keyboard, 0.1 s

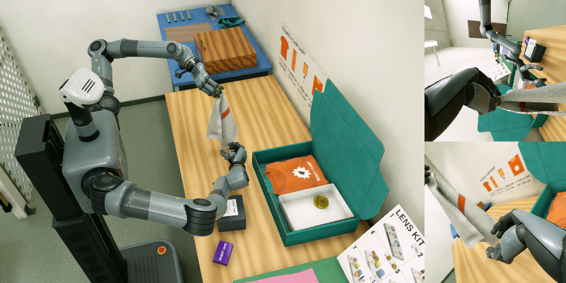R -2 1059 1063, -60 33 73, 77 1 63, 31, tips 17 24 123, 26 71 124, 6 72 124, -15 72 121. L -32 845 1182, 76 64 -8, -4 17 98, 0, tips 18 -43 121, 25 -58 125, 6 -57 124, -13 -52 121. Base. Camera 1214, -4 69 72, 100 6 0

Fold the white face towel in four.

R> a3 f1 w11 i1 q3 j1 x5
